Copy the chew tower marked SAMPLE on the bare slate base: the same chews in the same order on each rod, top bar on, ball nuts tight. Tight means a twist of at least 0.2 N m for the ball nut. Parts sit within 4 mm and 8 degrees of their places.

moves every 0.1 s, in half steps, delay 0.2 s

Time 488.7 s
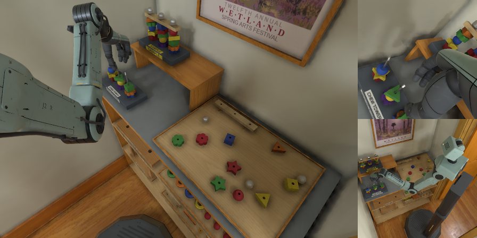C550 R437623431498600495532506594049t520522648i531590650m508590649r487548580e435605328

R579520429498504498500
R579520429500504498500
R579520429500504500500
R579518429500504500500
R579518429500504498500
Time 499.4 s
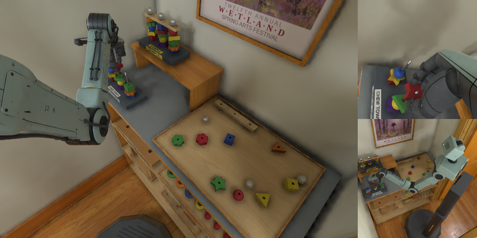C550 R428634439501600499488501599026t520532648i532576650m507578649r487552568e436605328

R500538500
R500520498
hold
R500500500
hold
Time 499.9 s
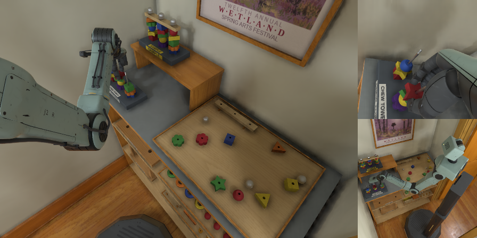C550 R428642439500600500488500599026t520532648i532576650m507578649r487552568e436606326

Rt501516496i497491497m501494498
Rt500505499i499497499m500498499
Rt500499500i501500500m500501500
Ri501500500
Rt500499500i500501500m500501500
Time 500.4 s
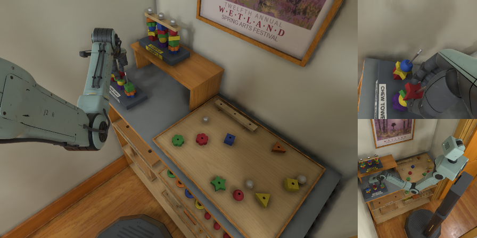C550 R428642439501600500488500599028t519531648i532577650m507579649r487552568e436606326

Ri499501500m500501500
Rt500497500i499503500m500503500
Rt500493500i499509500m500508500r500498503
Rt501491500i499513499m501511500r500497507
Rt500495500i499509500m501507500r500497508
Rt500499500i499503500m501502500r500499507
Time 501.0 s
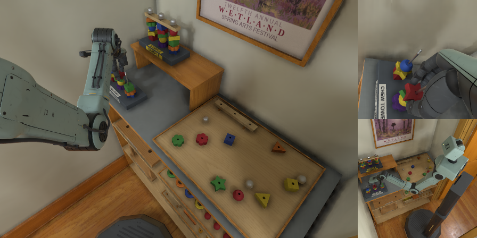C550 R428642439501600500488500599040t519525648i532584650m507585649r487551569e436606326

Rr500499505
hold
Rr500500502
R500496500
R500478500
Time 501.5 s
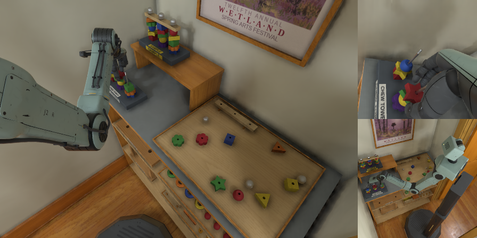C550 R428642439501600500488500599048t520523648i531589650m508589649r487548579e436606326

R502454500
R502428498
R507416493500502500500
R530428471500508500500
R555454446498514500500
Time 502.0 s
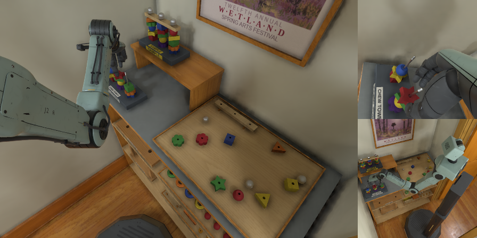C550 R428633438501600500488500599047t520523648i531589650m508589649r487549580e436605328

R570478432498518500500
R577494426498518500500
R579502425498518500500
R577504426498518500500
R577506426498520500500
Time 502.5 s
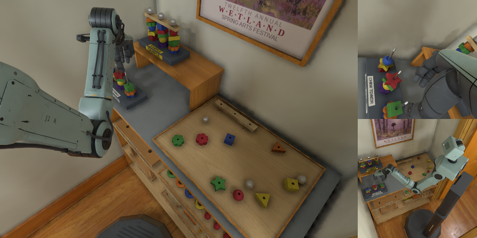C550 R443621424500600501501499600047t520523648i531589650m508589649r487549580e440608320

R577506424498520500500
R577508424498518500500
R575512424498518500500
R575516426498520500500
R577518426498520498500
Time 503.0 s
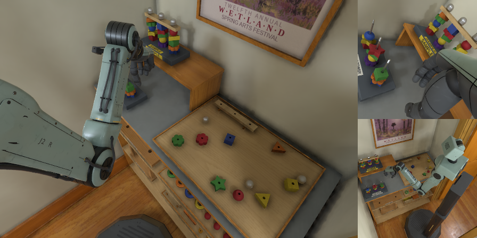C550 R466623402500600501520499598047t520523648i531589650m508589649r487549580e443614301

R577518426498518498500
R575520426498518500500
R575520426498518500500
R577520426498520498500
R575522426498520498500
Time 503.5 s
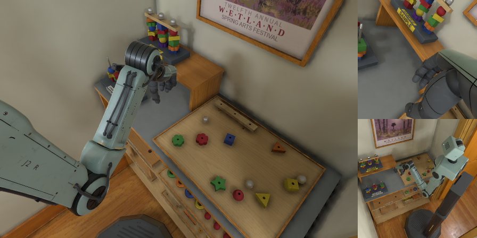C550 R484627384499600501536500593047t520523648i531589650m508589649r487549580e441615291

R573522426498518498500
R575520426498518498500
R575520426498520500500
R575522428498520500500
R577522426498518498500
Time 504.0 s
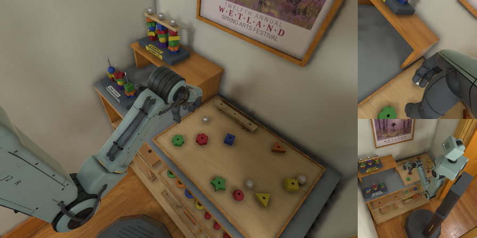C550 R507633361499600501553500585047t520523648i531589650m508589649r487549580e438616284

R577520426498518498500
R575520426498520498500
R575520426498520498500
R575520426498518498500
R575520426498518500500
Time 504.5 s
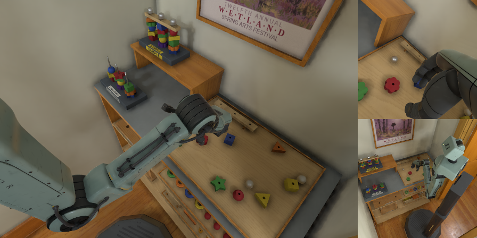C550 R528638341499600501567500574047t520523648i531589650m508589649r487549580e440616284

R577520428498520500500
R577520428498520498500
R575520426498520498500
R575520426498518498500
R575520426498518498500
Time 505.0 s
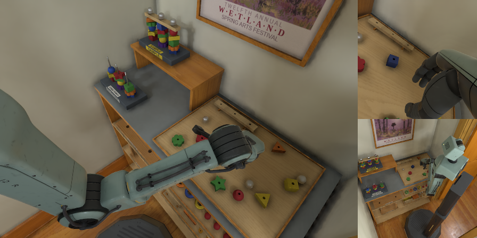C550 R546643323499600501578500563047t520523648i531589650m508589649r487549580e447615285

R571518430498518498500
R564518439498516500500
R543526459498512500500
R523530477498506498500
R509518489
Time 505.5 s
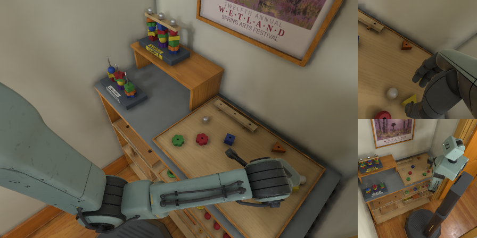C550 R567649303499600501588500548047t519523648i531589650m508589649r487549580e460613283

R502504498
hold
hold
R500516500500502500500
R498530500
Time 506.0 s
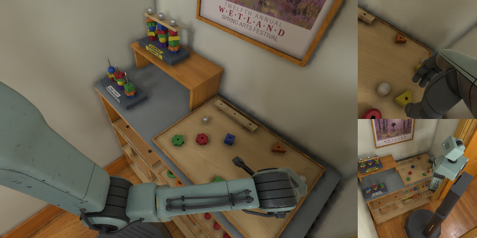C550 R569652301500600500588500547047t520523648i531589650m508589649r487549580e460613282

R498536502
R500536502
R500534500
R498528500
R498516500
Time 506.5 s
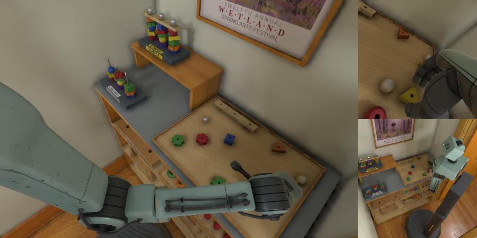C550 R569661301500600500589500546047t520523648i531589650m508589649r487549580e459613282

hold
hold
Rt500501500i500499500m500499500
Rt500504500i500496500m500496500
hold
Rt500504500i500496500m500496500
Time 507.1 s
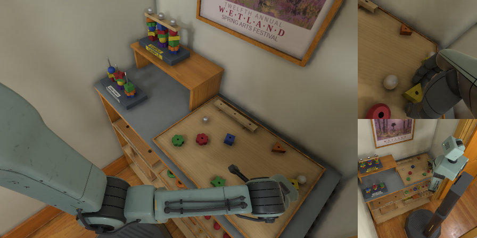C550 R569664301500600500589500546046t520523648i530589650m508588649r487549580e458613282

Rt500504500i500496500m500496500
Ri500496500m500496500
Rt500503500i500496500m500496500
Rt500503500i500496500m500496500
Rt500504500i500496500m500496500
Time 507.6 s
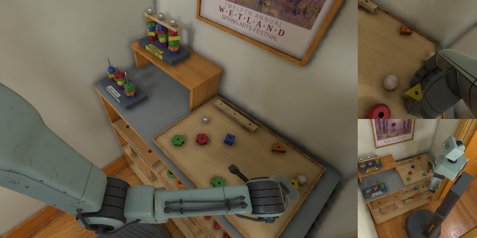C550 R569664301500600500589500546035t520528648i530582650m508582649r487549580e458613282

Rt500504500i500496500m500496500
Rt500499500i500495500m500501500
Ri500495500
Ri500494500
Ri500494500
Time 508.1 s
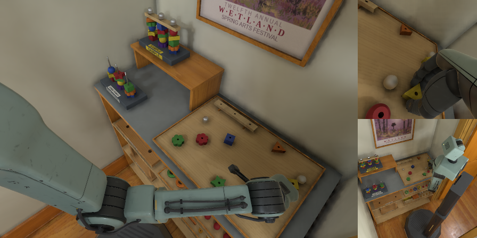C550 R569664301500600500589500546029t520530649i531578650m508578650r487549580e458613282

Rt500506499i499498499m500498499
Rt501516497i499495498m500494498r500500497
Rt502524494i498492497m499490497r500500496
Rt502523494i498490497m499490497
R500496500t503522494i498488496m500489497r500500497
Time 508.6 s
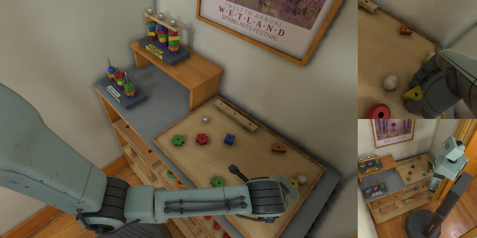C550 R569664301500600500589500546026t519531648i531574650m508579649r487549578e458613282

R500478502t502518495m500491497r500500497
R495458507t502514497i498490497m501493498r500500497
R475454525500496500500r500501497
R452458547500492500500t502516496r500501497
R436466563500488500500t502519495i498489496m500492497r500501497
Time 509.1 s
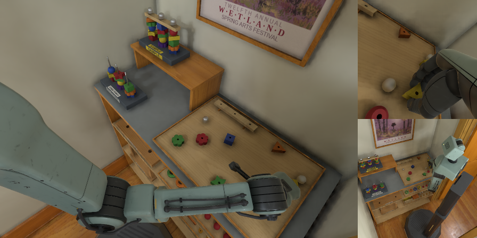C550 R568659302500600500589500546024t519533648i531574650m508577649r487549573e458613283

R429476570500486500500t503521494i498488496m500491496r500501497
R427480572500486502500t503522494m500490496
R429480572502486502500r500501498
R429480572502486502500i497488496r499501499
R427480572502486502500
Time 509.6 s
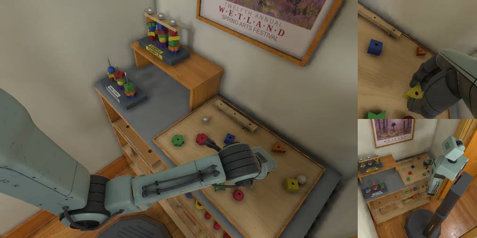C550 R549650321501600499583500556024t519533648i532573650m508577649r487550568e444616284

R425480574502486502500
R427480574502486500500
R427480572500486500500
R429480572500486502500
R427480572502486502500
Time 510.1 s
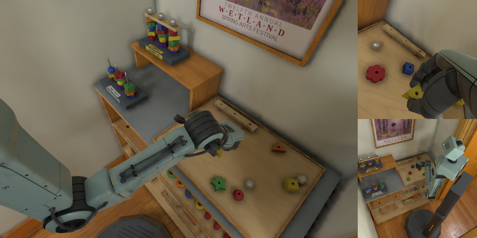C550 R531644339501600500576499565024t519533648i531573650m508577649r486551568e437616283

R427480572502486502500
R427480574502486502500
R429480574502486502500
R429478572502486502500
R429478572502486502500
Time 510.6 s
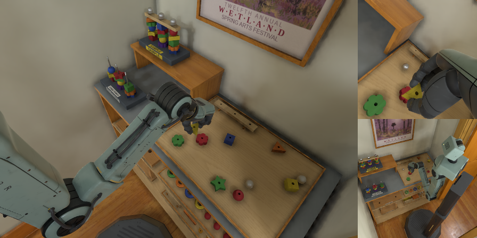C550 R509638360501600499566500575024t519533648i531573650m508577649r486551568e435616282

R429480574502486500500
R427480574502486502500
R427478574502486502500
R429480572502486502500
R429480572500488502500
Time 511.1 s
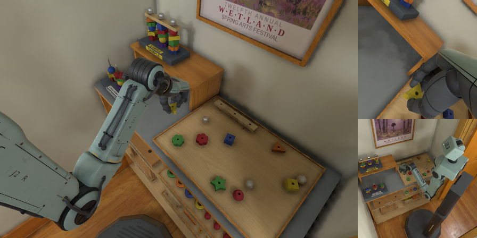C550 R489632380501600500556500583024t519533648i531573650m508577649r486551568e439616288

R427478572500488502500
R427478572502486500500
R429480572502486500500
R427480572502486502500
R429478572502486502500
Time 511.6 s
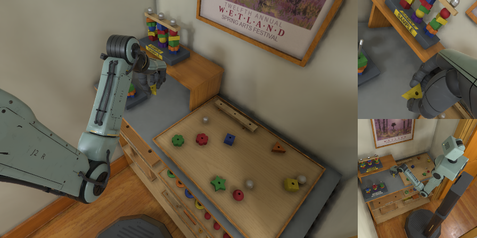C550 R471627398501600500546500589024t519533648i531573650m508577649r486551568e441614299

R434480567500488502500
R441482560500488502500t504522494i497487496
R454486547502490500500
R466490532502494500500
R482494514
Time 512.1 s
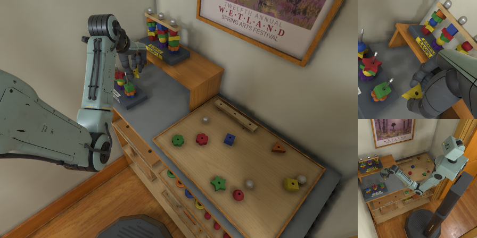C550 R452622417500600499535501594024t519533648i531573650m508577649r486551568e439610315

Rt503515496i498490496m500494498
R502500500
hold
R498500502i497490497
R483502506
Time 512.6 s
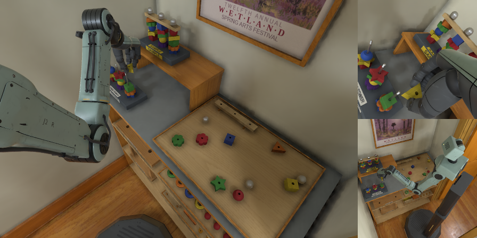C550 R448621422500600500533500595024t520532648i532573650m508577649r486551568e438609319

R471506511
R471512511500498500500
R479516508
R492516503
R498516500
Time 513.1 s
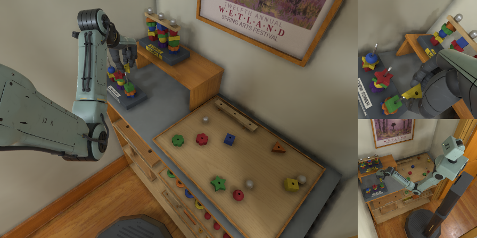C550 R443622424500600500532500595024t520532648i531574650m508577649r486551568e437609320

R500516498
R500514500
Rt501515496
R500502500
hold
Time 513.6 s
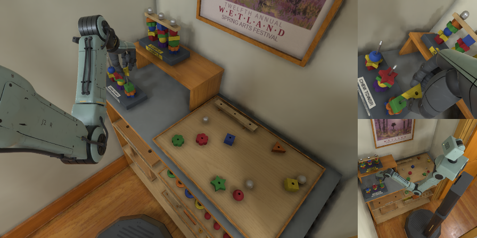C550 R442626424500600500532500595024t521532648i531574650m508577649r486551568e436609318

hold
R500518500
R500538500
R500554500
R500558500
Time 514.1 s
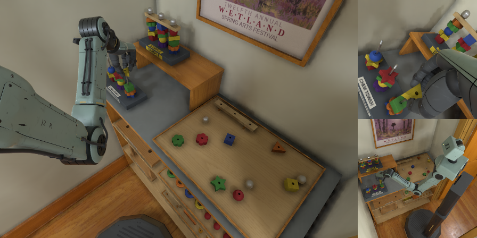C550 R442629424500600500532500595024t520532648i531574650m508577649r486551568e436610316

R500550500
R502538500
R502520500
hold
R500502500t501517496
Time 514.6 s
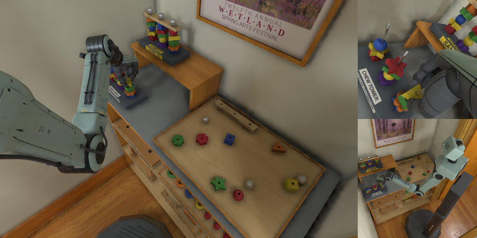C550 R442642424500600500532500595024t520532648i531574650m508577649r486551568e436611312

Rt501518496i498489497m500493498
Rt501513497i498492498m500495499
Rt501505499i499497499m500498499
Rt501500500i500501500m500501500
Rt500499500
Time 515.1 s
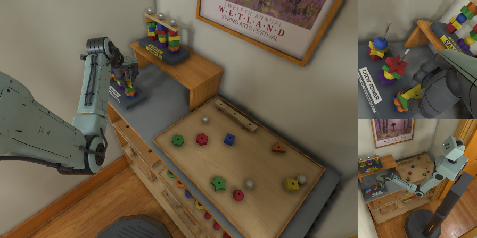C550 R442642424500600500532500595024t519532649i531573650m507577649r486551568e436611312

Ri500501500m500501500
Rt500499500i500501500m500502500
R500500500t500497500i500503500m500504500
Rt500494499i499509499m501508500r500499503
Rt500491500i500516499m501512500r501498507
Rt500495500i500511499m501508500r501497508
Rt500499500i500505500m500503500r501498507
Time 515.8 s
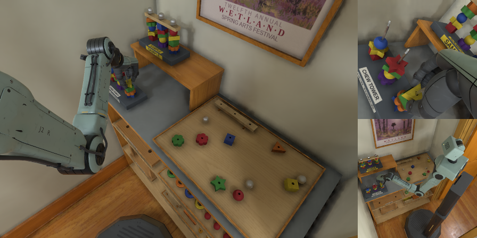C550 R442643424500600500532500595034t520527649i531579650m507582649r486551568e436612312

Rt500501500r500499505
hold
hold
R500496500r500500501
R500478500
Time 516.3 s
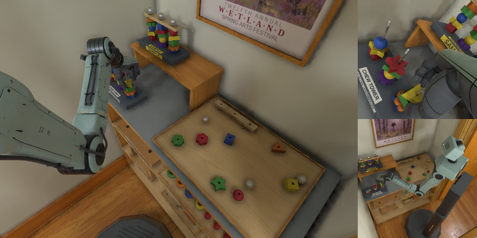C550 R442642424500600500532500595048t520523648i531589650m508590649r487548579e436611312

R500454500
R502430498
R507418493
R528436467
R551464442498496500500
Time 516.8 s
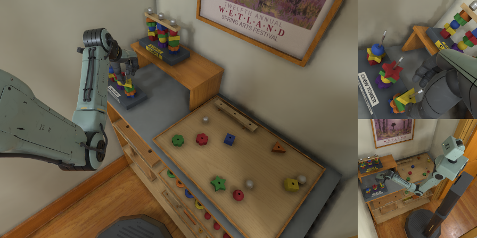C550 R442631424500600501532499595048t519523649i531589650m508590649r487548579e436610316

R565494427498494500500
R570512422
R570518422498496500500
R570520422498494500500
R567520423
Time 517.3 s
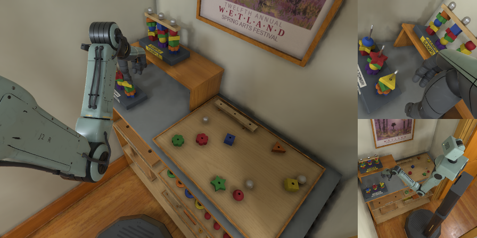C550 R455625409500600501529499596048t519523649i531589650m508590649r487548579e440613306

R567518423500496500500
R569518424500496500500
R570518422498496500500
R567518423498496500500
R567520423498496498500
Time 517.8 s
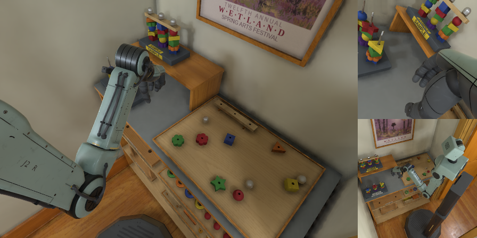C550 R476630385500600501524499597048t520523649i531589650m508590649r487548579e439616287

R567520423498496498500
R569518424498496500500
R569518424498496500500
R569520424498494500500
R569518424
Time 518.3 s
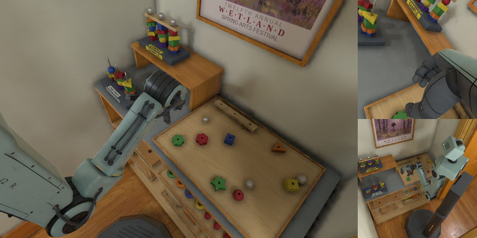C550 R495635364500600501520499598048t519523649i531589650m508590649r487548579e435616282

R569518424496496500500
R569518424496496498500
R569518424498496500500
R569518424498494500500
R570518422496494500500
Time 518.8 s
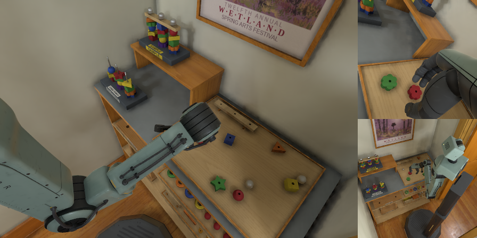C550 R514640342500600501515499599048t519523649i531589650m508590649r487548579e441616284

R569518424496496500500
R569518424496496500500
R569518424498496500500
R569516426498496500500
R565516429496496500500
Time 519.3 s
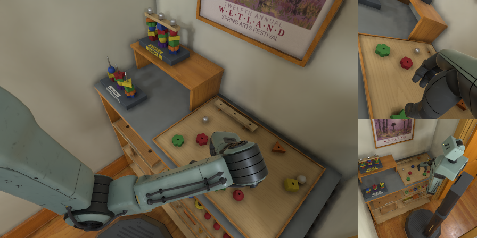C550 R533645320500600501510499599048t519523649i531589650m508590649r487548579e455614283

R558516436496496500500
R539522456
R521528476
R507518493498500498500
hold
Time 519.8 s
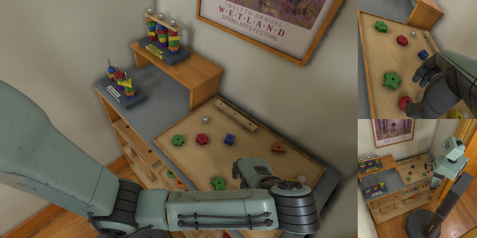C550 R548651304499600501507500600048t519523649i531589650m508590649r487548579e467611280

R498500500
R500500500500500500500
R500500500
R500504500
R500524500
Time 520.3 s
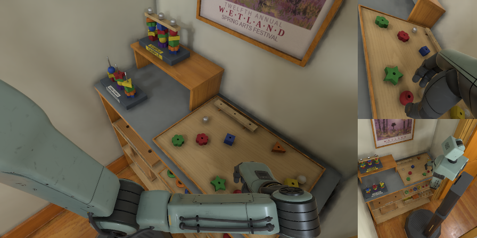C550 R548652304500600500507500600048t519523649i531589650m508590649r487548579e467611280

R500544500
R500548500
R500542500
R500524500
hold
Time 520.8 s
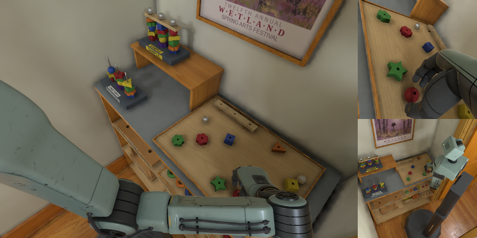C550 R548662304500600500507500600048t519523649i531589650m508590649r487548579e466611280

hold
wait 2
Rt500503500i500497500m500497500
Rt500507500i500494500m500494500
Rt500510500i500491500m500491500
Rt500504500i500496500m500496500
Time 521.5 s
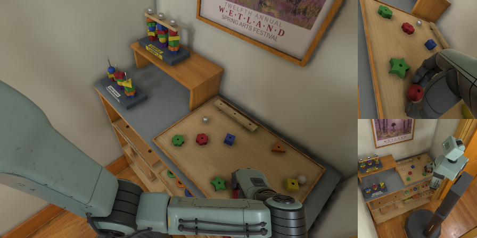C550 R548663304500600500507500600044t520524649i531588650m508588649r487548579e466611280

Rt500503500i500496500m500496500
Ri499500500m501500500
Rt500508498i499496499m500497499r500501498
Rt500501500i500498500m500498500r500501500
Rt500504499
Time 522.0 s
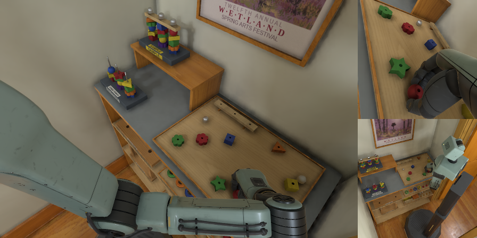C550 R548663304500600500507500600031t520531649i531581650m508581649r487548579e466611280

Rt501510498i500495499m500495499r500500498
Rt502518495i499492498m500492497r500500496
Rt501515496i499493498
R498488500r500500497
R496464504t501512497r500500497
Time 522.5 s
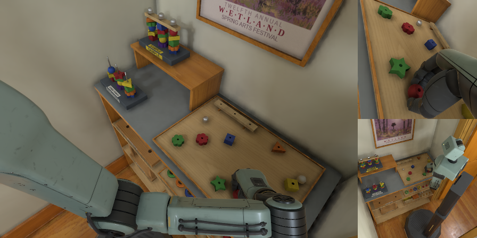C550 R548663304500600500507500600026t520534648i531579650m508580649r487549576e466611280

R484452518m499493498r500500497
R463454544t501511498i499494499r500501497
R444462566i499495499m500494498r500501497
R434470579t500510498r500501497
R430476582t500509498i499496499m500496499r500501497
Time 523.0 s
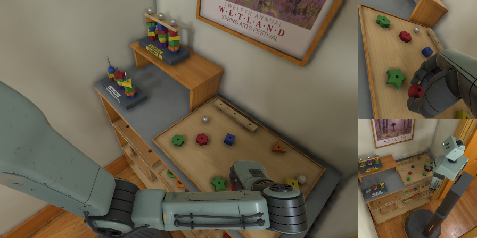C550 R544654308500600500507500600026t520534648i531579649m508580649r487549572e462612281

R432478581t500507498i500497499m500497499
R432478581t500506498i500498499r500501498
R432478581t500505499m500497499r500501500
R430476582
R430476582t500509498i499496499m500495498
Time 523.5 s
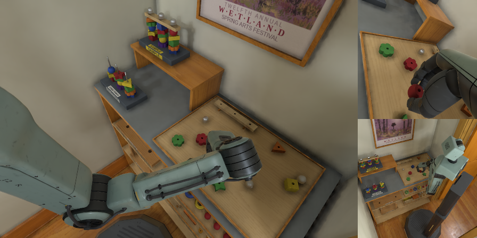C550 R526647330500600499507501600027t520533648i531579649m508580650r487551568e448615285

R432476583t501511497
R432478581r500500499
R432478581t501510498i499495499
R432476583m500494498
R432476583t500511498
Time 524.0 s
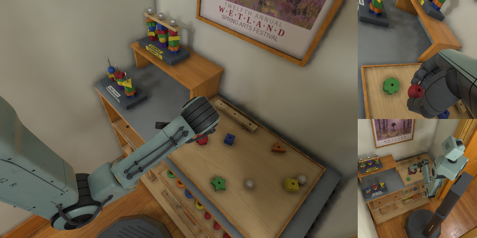C550 R507640353500600499507501600027t520534648i531579649m508580649r487552568e440616284

R430476582
R432476583t500510497
R432476583t500508498i500496500m500495499
R432478583t500507498m500496499
R432478583
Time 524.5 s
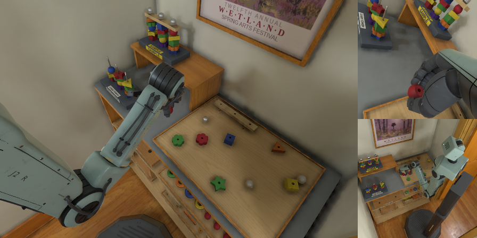C550 R487634375500600499507501600027t520534648i530579649m508580649r487552567e440616287

R432476583t500506499i499497499m500496499
R432474583t500505499i499498499m500497499r500500501
R432476583t500504499i499499499
R432476583t500504499r500499502
R434476579r500499502
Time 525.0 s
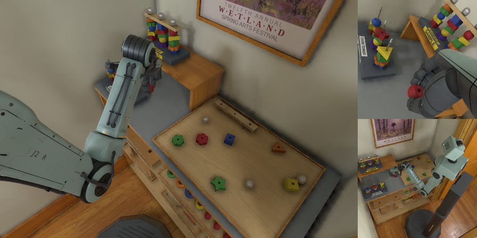C550 R466626400500600499507501600028t519533648i531579650m508580650r487552568e443613303

R439478575t501507499i500497500m500496499
R448482562t501509498i500496499m500495498r500500499
R460486546r500501498
R477490527t500508498
R493494511t500507499i499497500m500496499
